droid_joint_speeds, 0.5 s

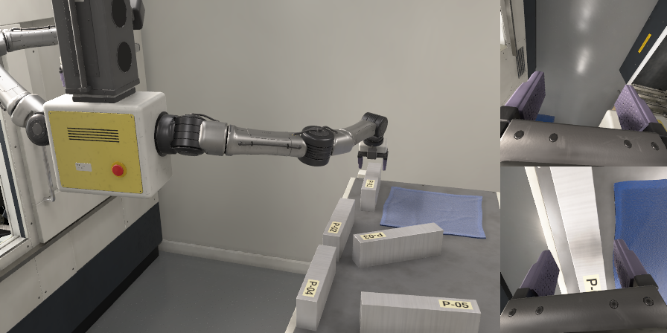R joints 59 71 -53 49 -96 73 -22, 510 -746 1384, 30 -2 -96, -6 -100 0, 74. L joints -14 125 39 118 130 -90 45, 368 316 1687, 0 0 -100, 0 -100 0, 94. Torso joints 761. Camera -1297 -765 2082, 90 24 -37, 25 -97 -3

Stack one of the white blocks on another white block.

[-0.19, -0.14, -0.01, -0.21, 0.08, -0.25, -0.13, 0.23, 0.00, 0.00, 0.00, 0.00, 0.00, 0.00, 0.00, 0.00, 0.000]
